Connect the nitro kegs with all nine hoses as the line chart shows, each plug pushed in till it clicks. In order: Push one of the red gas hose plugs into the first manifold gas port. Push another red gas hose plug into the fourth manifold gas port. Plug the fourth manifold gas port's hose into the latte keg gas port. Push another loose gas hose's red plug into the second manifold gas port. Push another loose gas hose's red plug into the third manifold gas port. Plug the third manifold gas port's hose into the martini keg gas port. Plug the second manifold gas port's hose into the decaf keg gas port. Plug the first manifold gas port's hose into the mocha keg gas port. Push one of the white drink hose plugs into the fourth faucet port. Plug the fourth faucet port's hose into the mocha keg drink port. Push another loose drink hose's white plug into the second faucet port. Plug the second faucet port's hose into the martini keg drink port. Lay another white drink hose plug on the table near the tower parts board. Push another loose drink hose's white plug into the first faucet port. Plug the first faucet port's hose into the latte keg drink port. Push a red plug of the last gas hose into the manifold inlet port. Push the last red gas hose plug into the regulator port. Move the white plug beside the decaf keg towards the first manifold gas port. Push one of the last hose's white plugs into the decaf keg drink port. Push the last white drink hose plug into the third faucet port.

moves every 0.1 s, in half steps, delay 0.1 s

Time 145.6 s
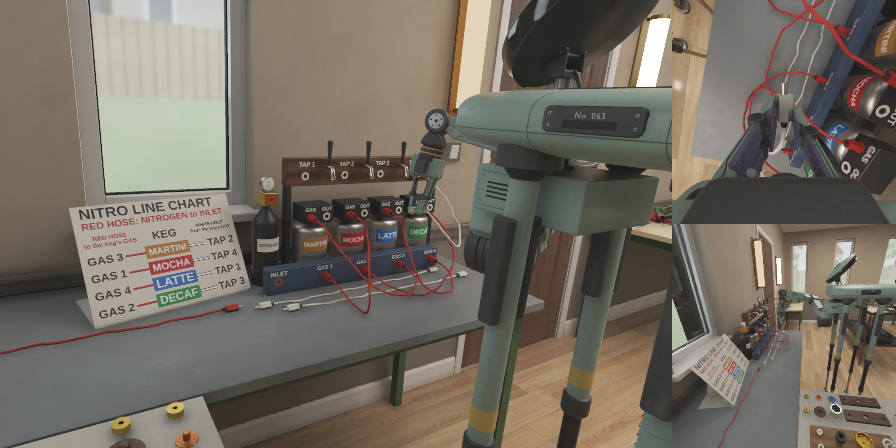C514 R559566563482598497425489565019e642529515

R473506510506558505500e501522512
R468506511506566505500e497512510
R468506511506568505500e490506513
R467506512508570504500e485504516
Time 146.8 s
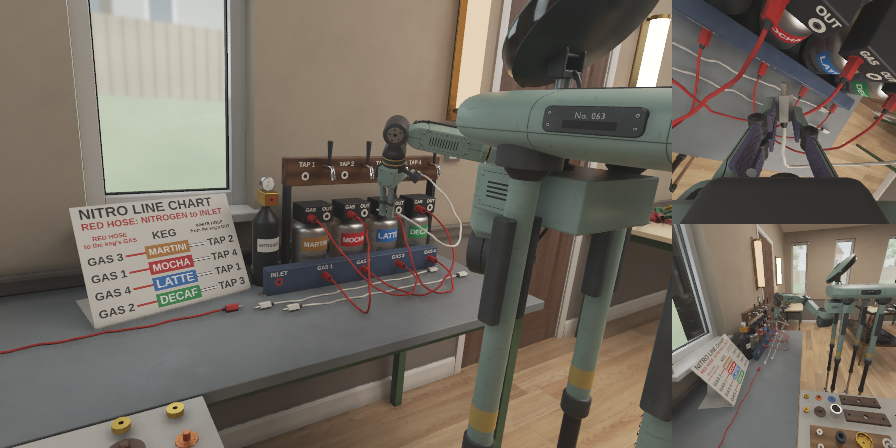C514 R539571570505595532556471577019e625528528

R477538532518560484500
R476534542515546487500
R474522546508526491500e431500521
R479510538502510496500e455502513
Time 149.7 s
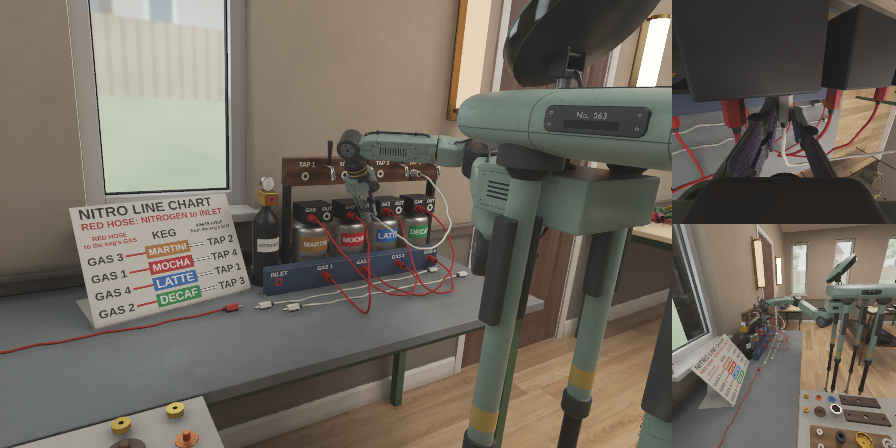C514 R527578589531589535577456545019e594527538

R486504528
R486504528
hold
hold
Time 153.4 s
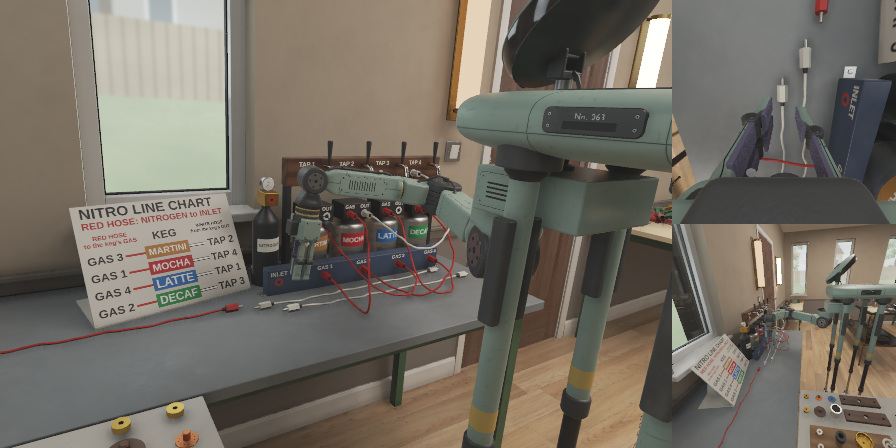C514 R477609522488599493449500586029e572558546

R500550497e504518502
R500530500
R501516502
R501508502
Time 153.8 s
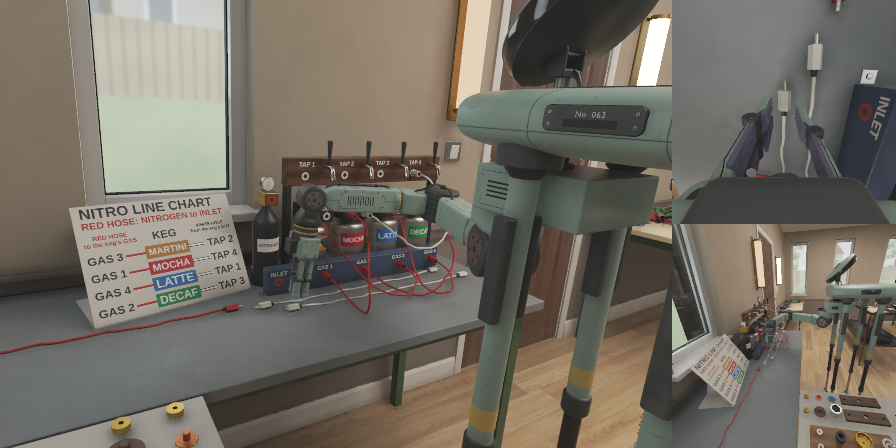C514 R477617521488599493448500585029e572560546

hold
hold
hold
R500512500
R500526500500502500500
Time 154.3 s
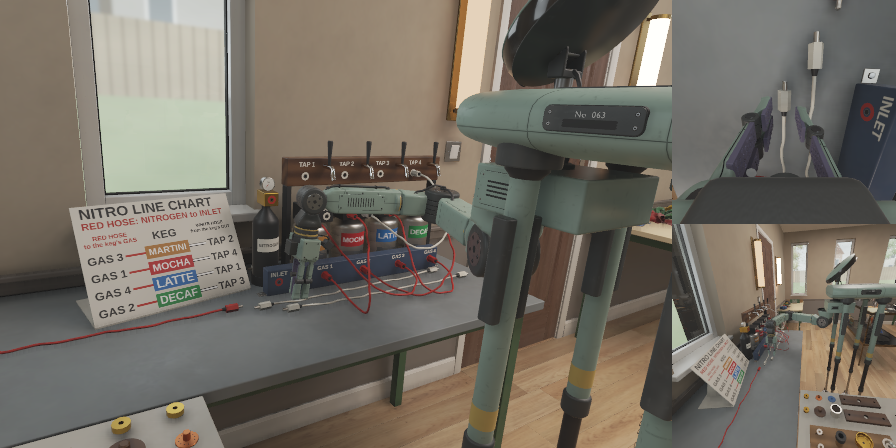C514 R477618521488599493448500585029e572561546

R500538500
R500542500500502500500
R502536499
R500524500
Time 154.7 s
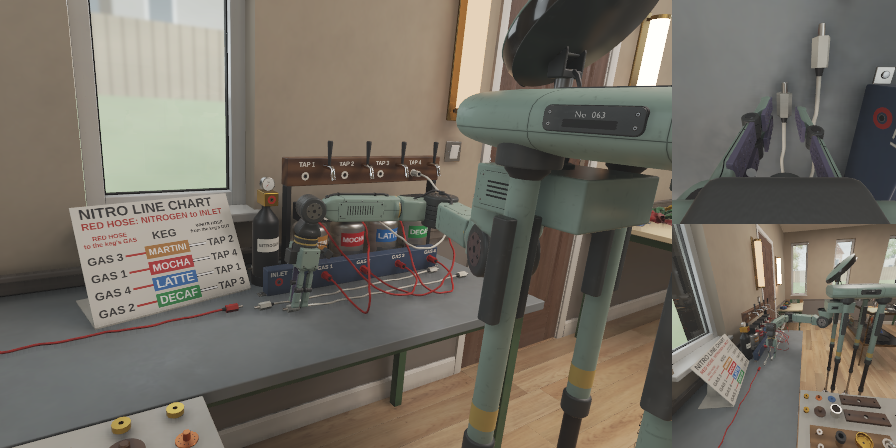C514 R477626521488599493449500586029e573566546

hold
hold
R500504500500500500471
hold
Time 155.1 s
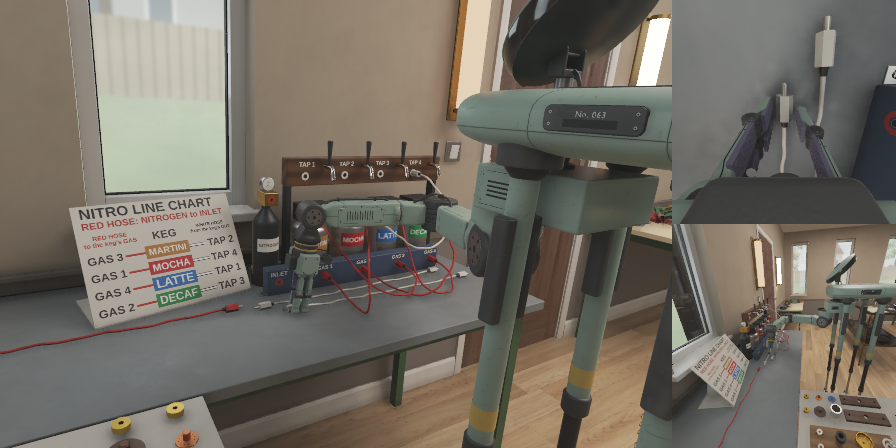C514 R477628521488599493449500586029e573567546

hold
hold
hold
hold
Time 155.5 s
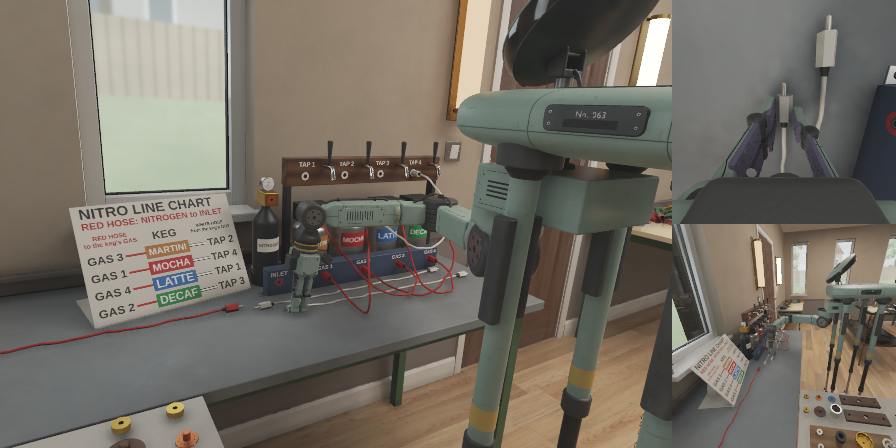C514 R477628521489599493449501586020e573567546

hold
hold
R498500501
R499486498500500503500e503490500
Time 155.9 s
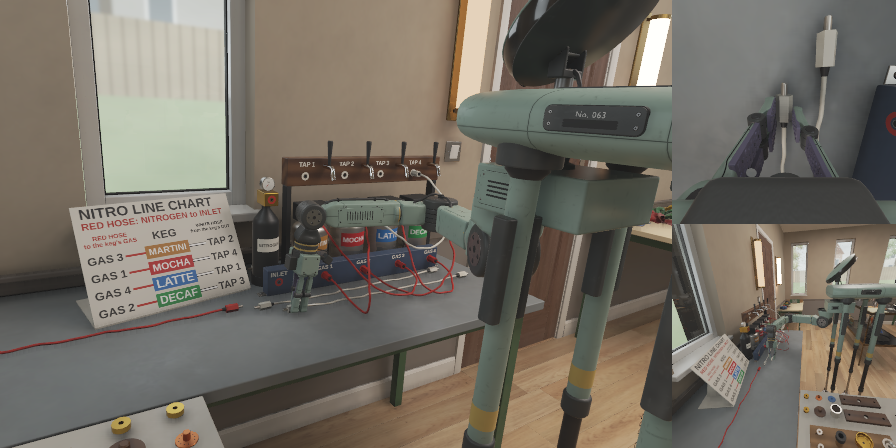C514 R477628521489599493449501586019e573567546

R497466492499500506500e507480502
R493436483496500508500e507476502
R487414472494498512500
R480398460494498512500e497466500
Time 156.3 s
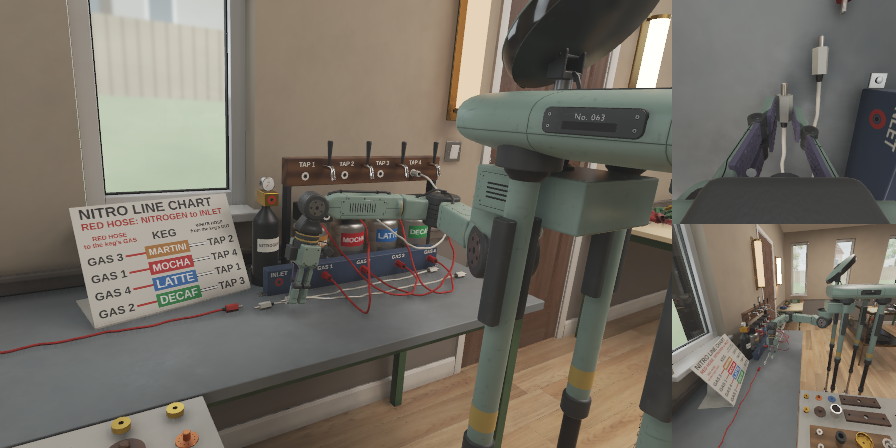C514 R476618519484598491449500586019e574564546

R476400451495496514500e485460496
R469398441497496512500e476458495
R467402435497494512500e467462492
R463402430498494514500e463462490
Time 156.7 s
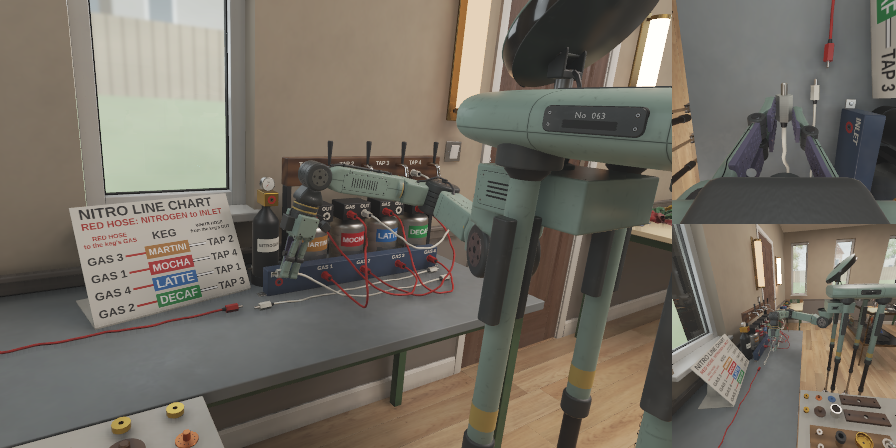C514 R471596508475596488447497585019e571556546

R459404428498494514500e458458486
R455410429498494514500e449456481
R449412428498494514500e442456476
R444416427498496514500e437454469
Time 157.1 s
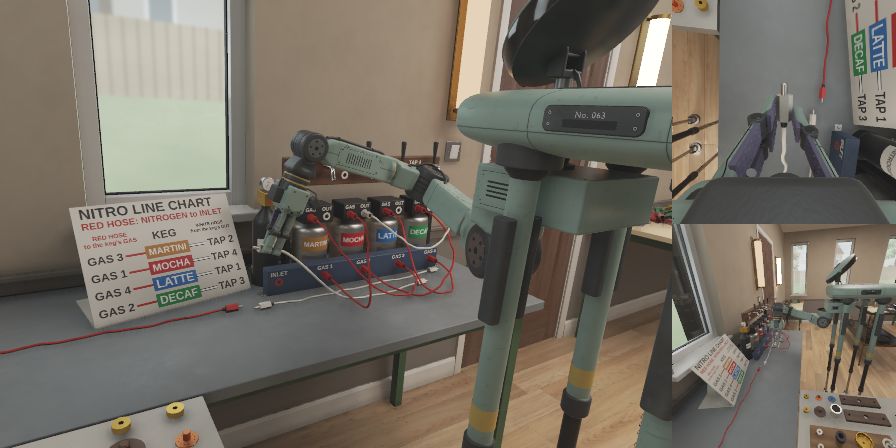C514 R460573490465592485443492582019e558544541

R438420429500496513500
R432424428500496513500
R428426426500496513500e430458452
R425432426501496514500e430456445
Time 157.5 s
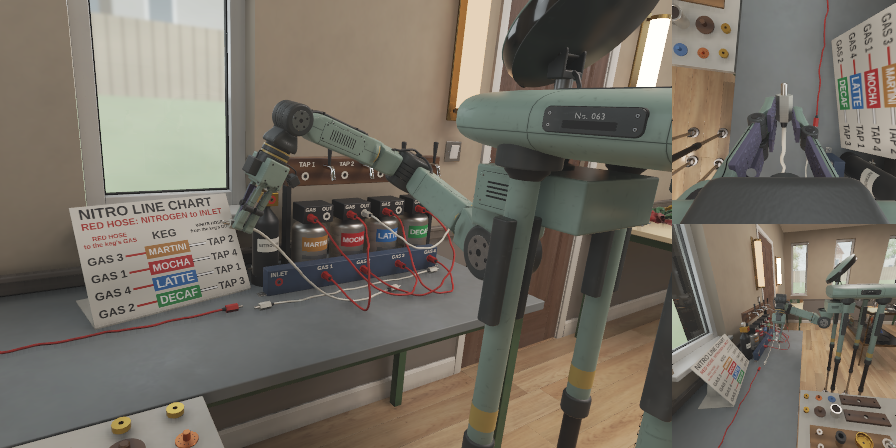C514 R446557474458589483442488580019e543535532

R423434425502498513500e429466441
R421436427502498513500e417488435
R421436429501498512500e418494429
R419438428501498512500e418498419
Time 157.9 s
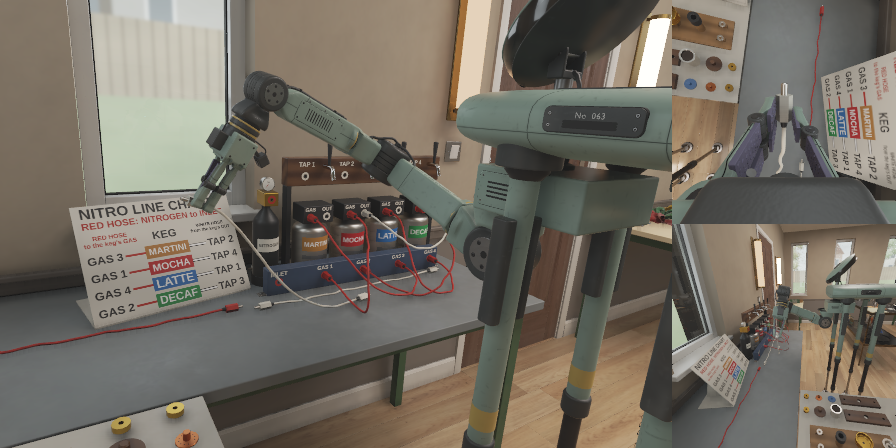C514 R432544460451586483441482579019e530530521

R419436428502498513500
R426442433502498513500e439490414
R430444440501498512500e446492413
R442458448500498510500
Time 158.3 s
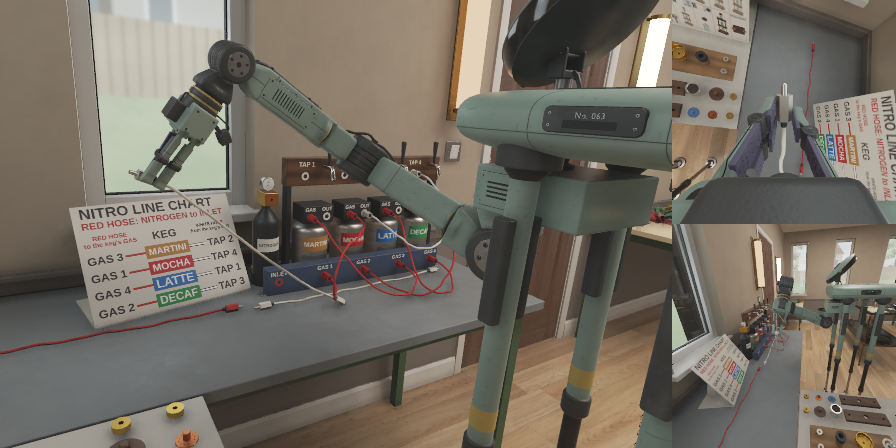C514 R415531445445582482441478578019e514528502

R454466462502498509500
R469476475
R483486487501500504500
R491496494
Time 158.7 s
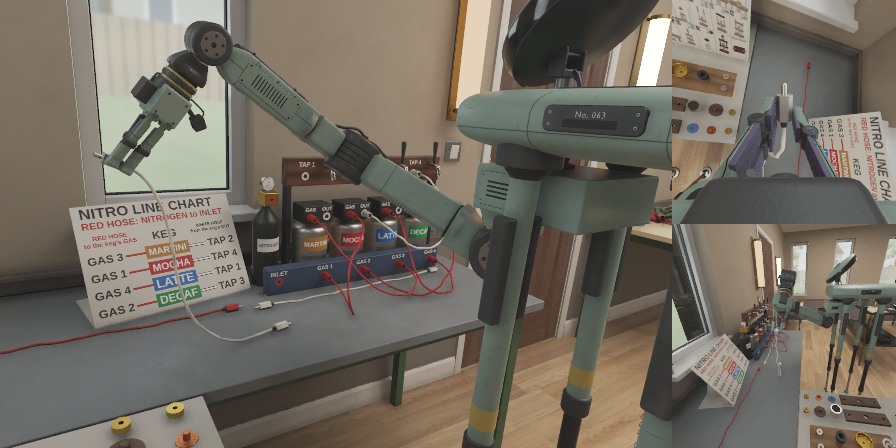C514 R407524437442580482441475577019e508525488

hold
hold
hold
hold
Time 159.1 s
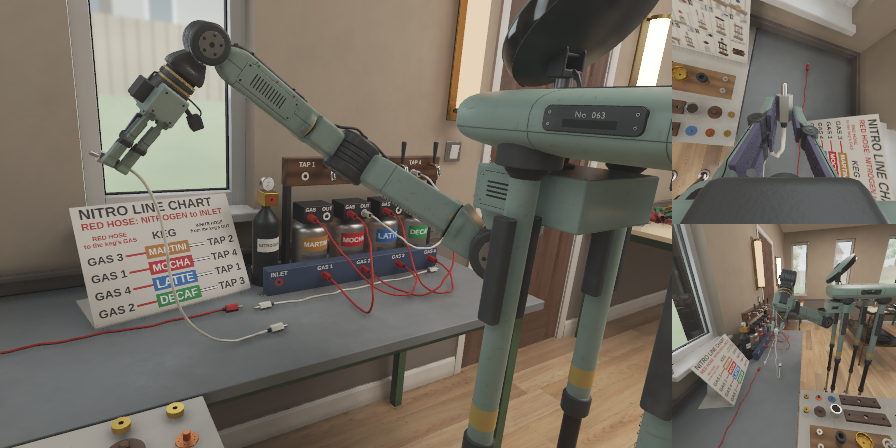C514 R406524437441579482442474577019e507525487

hold
hold
hold
hold
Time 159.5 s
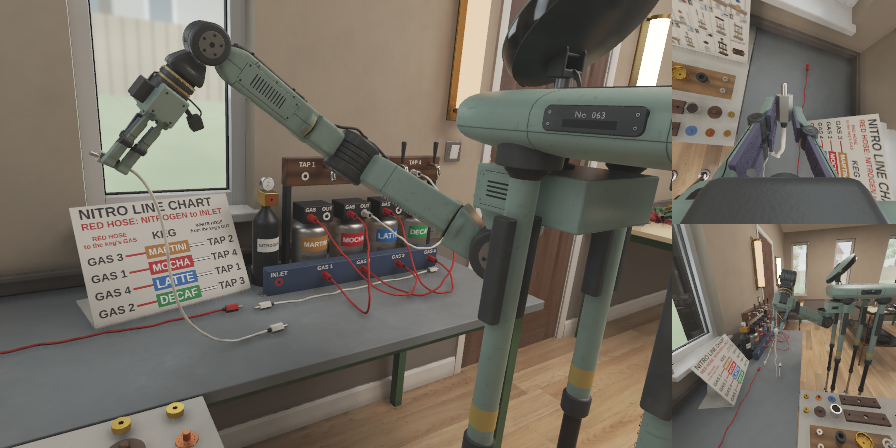C514 R406524437441579482442474577019e507525487

hold
R508500507498510497500
R515500514494524492500
R527498523492540489500
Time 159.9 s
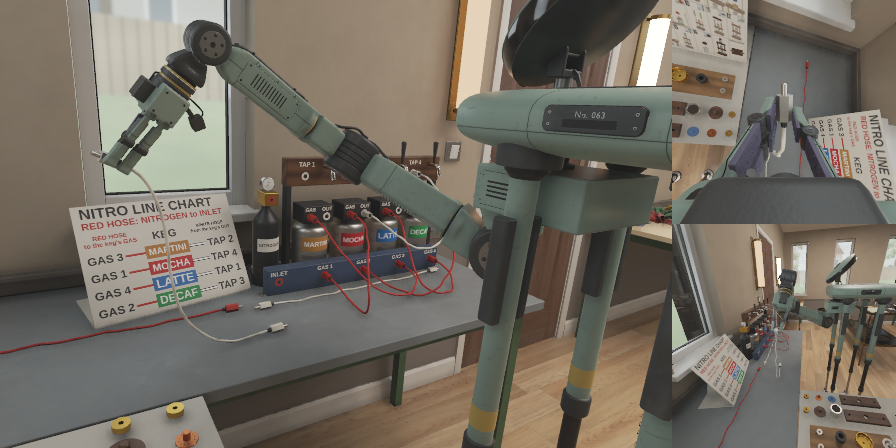C514 R407524438442580484446476580019e507525487

R535500531488552484500
R541500535485558483500
R542500536484560485500
R541500535480560487500
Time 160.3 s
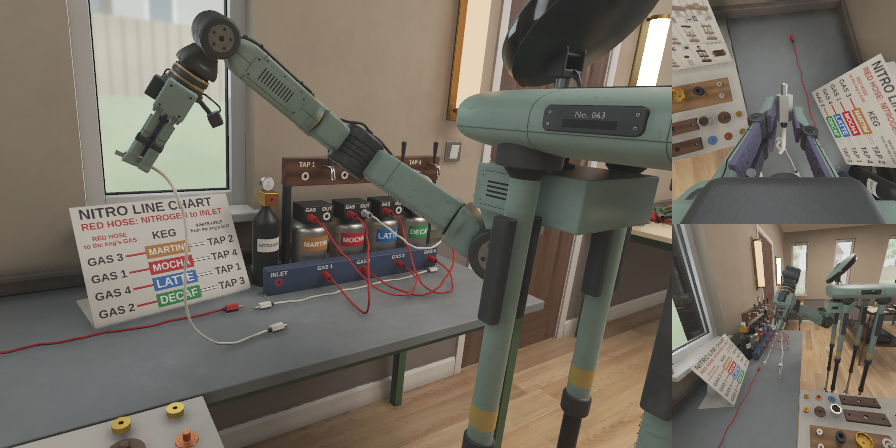C514 R415524444447585498478489597019e509522488

R542500534479560488500
R543500535478558491500
R546502538480558493500e520494527
R554502547478558494500e527494540
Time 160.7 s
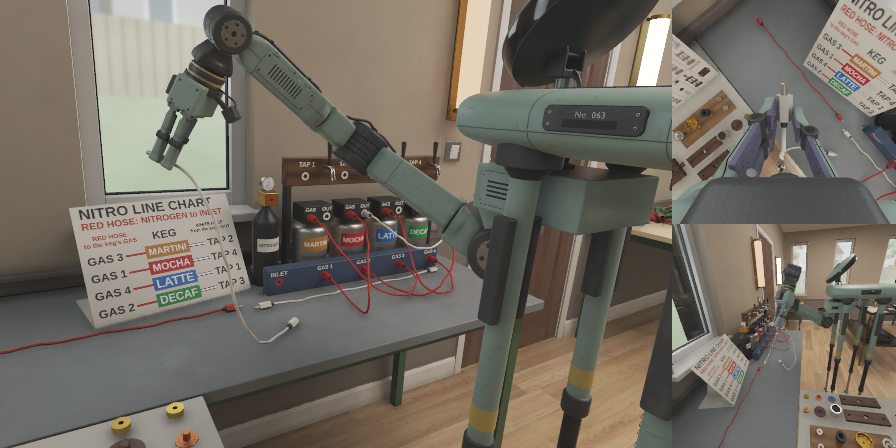C514 R424524452454589506522505598019e512521492

R562502554479558495500e534500552
R575504564480554497500e542506566
R585508574482550496500e551510576
R593510583485540493500e558512579
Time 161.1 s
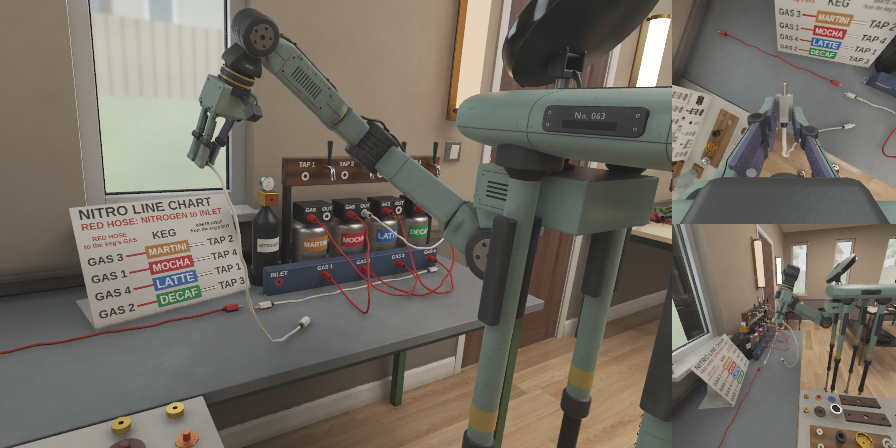C514 R438525465459591511559517579019e519520503

R593510583491528492500e561514572
R595512584496518491500e580500568
R596512583498512487500e588494562
R596510583498508487500e598488555
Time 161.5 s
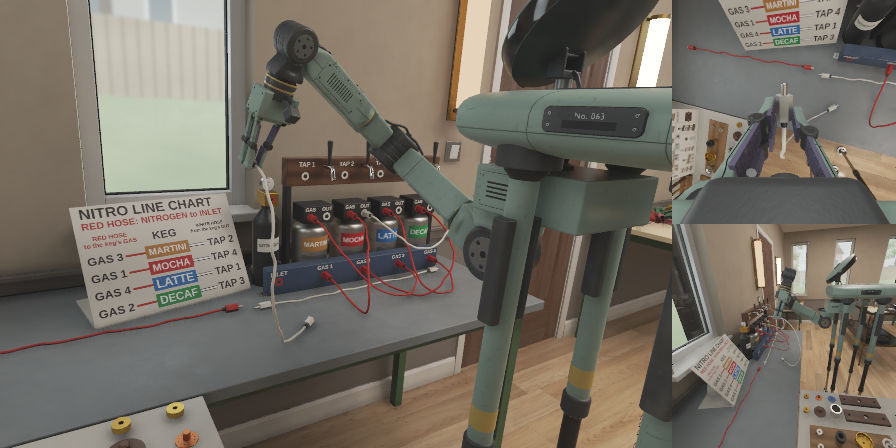C514 R458528483466593513574518565019e534523520

R595510584498506487500e601492550
R593510583499506488500e607490540
R595512581499506488500e602496534
R596512583498506487500e603500528
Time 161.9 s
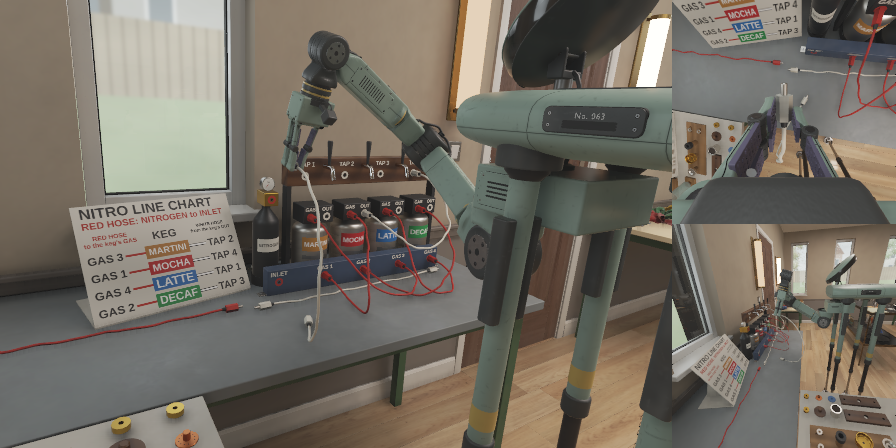C514 R479530500474596514579513560019e556521531

R595512584498506487500e606498519
R593510583498506487500e604496510
R593510583499508488500e603496501
R589512586499508488500e592504499
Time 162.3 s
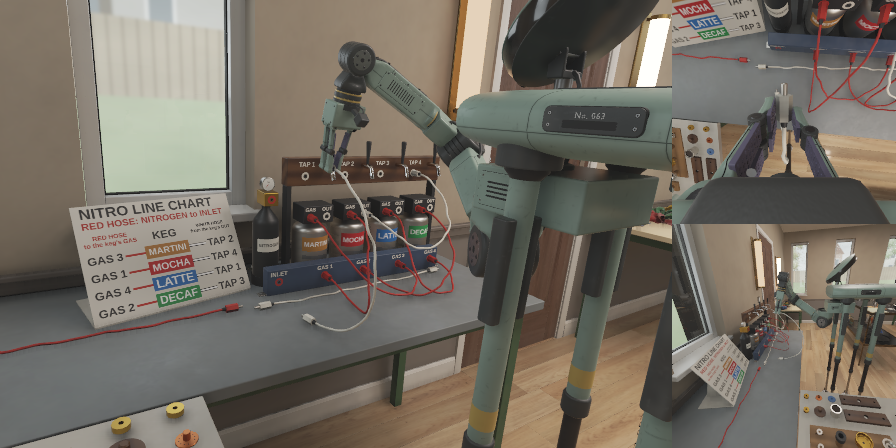C514 R502533521484598513583506555019e584521536

R585514591497506490500e590498491
R580514598497506490500e580504491
R572514601500506493500e568500487
R552518608501504494500e549500489
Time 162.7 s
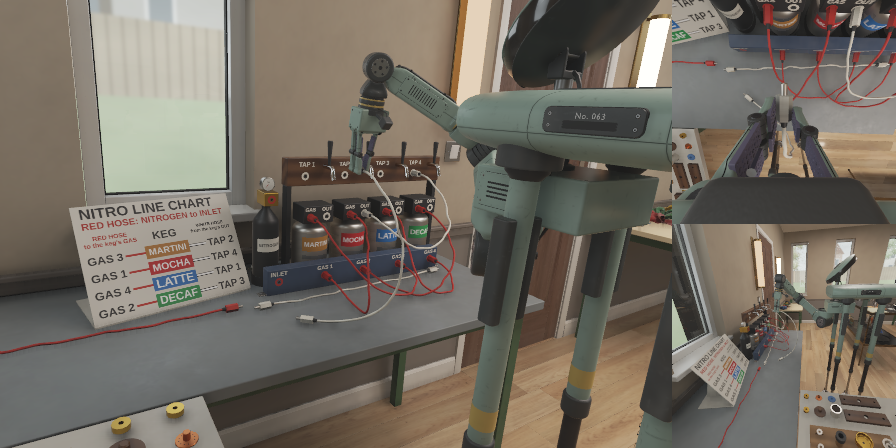C514 R517535539491599512586502552019e598521535

R536520613e523508498
R516526613e500520510
R498530608e482522516
R479536595e467520519
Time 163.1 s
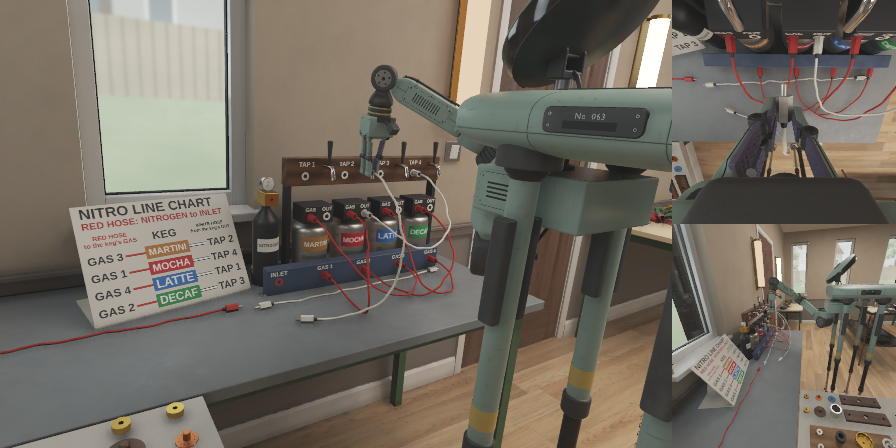C514 R524540563493599511586500551019e605524535

R465540583e457520519
R461530571e452514516
R462518560e453510510
R471508541e460502507
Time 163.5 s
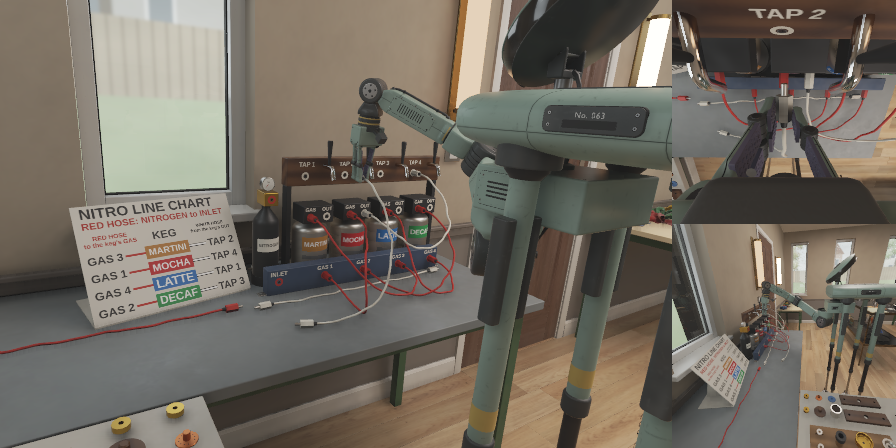C514 R518547580493599512586500551019e596528538

R479502525
R487500512
R490500507
hold
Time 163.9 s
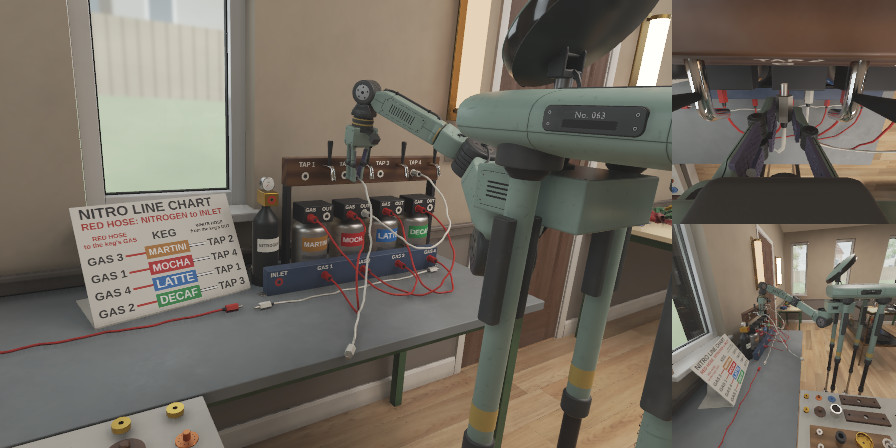C514 R514548585493599512586500551019e590528539

R497500502
hold
hold
hold
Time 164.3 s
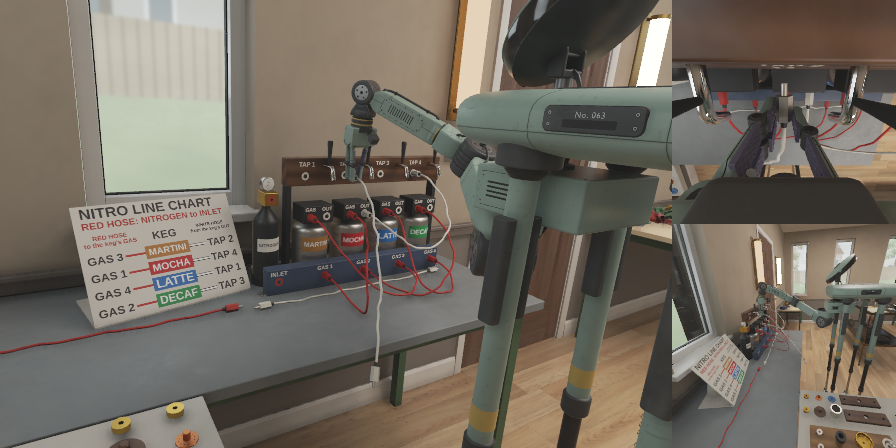C514 R514548586493599513586500551019e589528539

hold
hold
hold
hold
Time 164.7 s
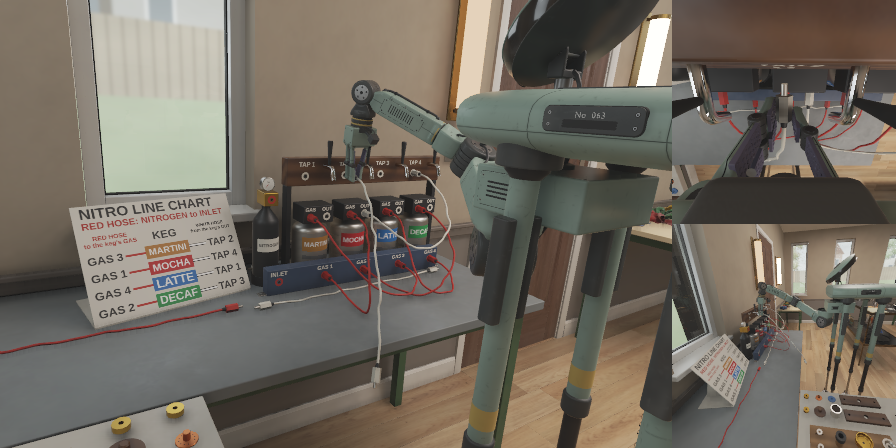C514 R514548586493599513586500551019e589528539

hold
hold
R496500505497500500500
R493500510495500496500
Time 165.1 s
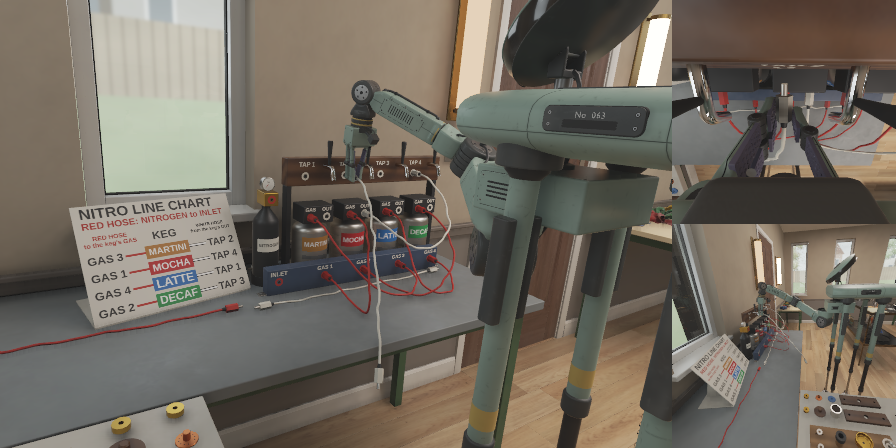C514 R514548586493599512586500551019e589528539

R491500514
R492500513
R494500512
R496500511
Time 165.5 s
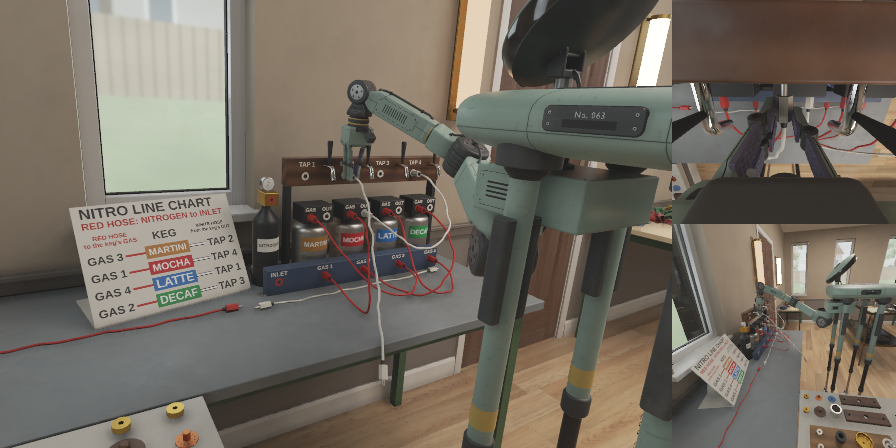C514 R512548589494599510586500551019e584528539

R494500509
hold
R498500504501500502500
hold
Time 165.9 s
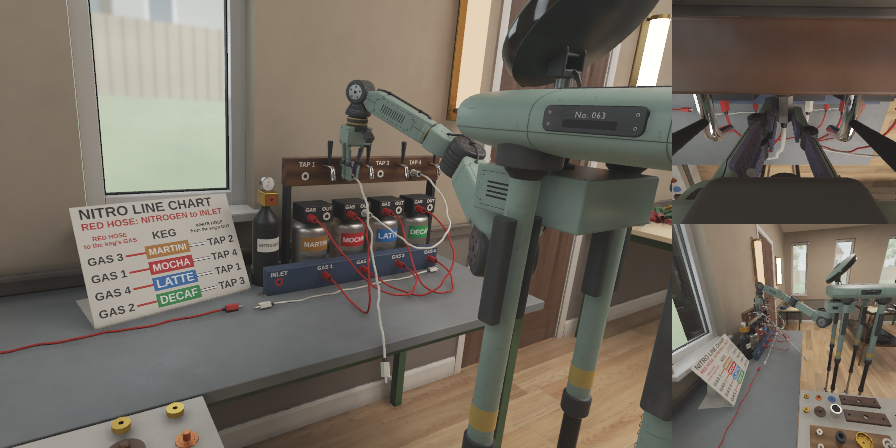C514 R511548590494599510586500551019e582528539

hold
hold
hold
R496500505
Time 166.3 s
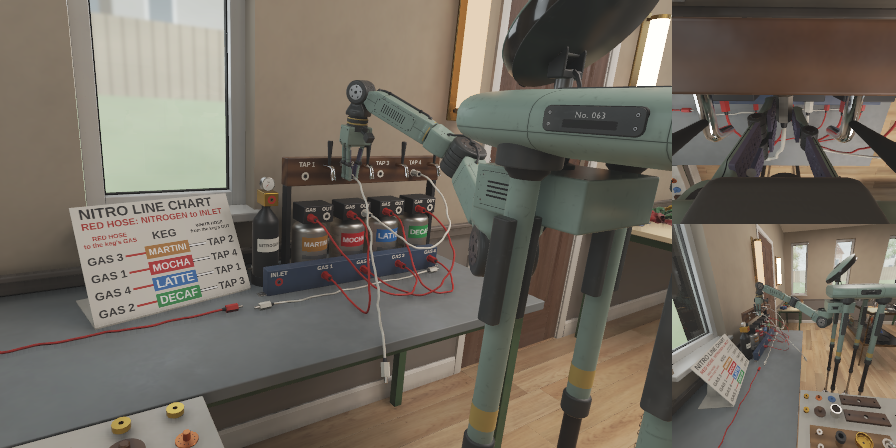C514 R511548590494599510586500551019e582528539

R494500509
R492502513503500500500
R490502517504500502500
R489502518504500502500
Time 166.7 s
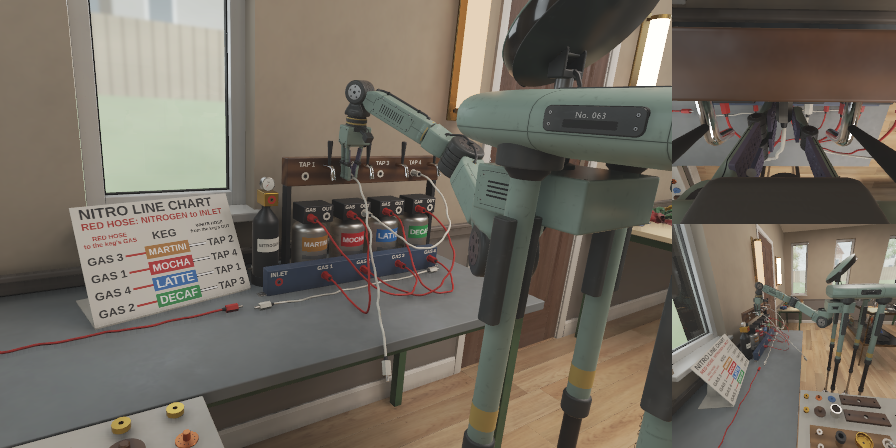C514 R510548591494599511586500551019e581528539

R487502522505500504500
R488504521
R489504518
hold
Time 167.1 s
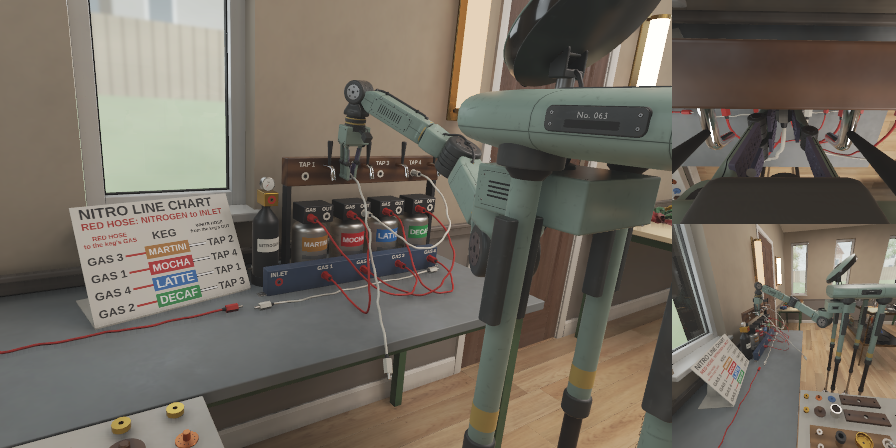C514 R510548593494599510586500551019e579528539

hold
R494502512505500504500
R496502505504500502500
R500500500501500502500
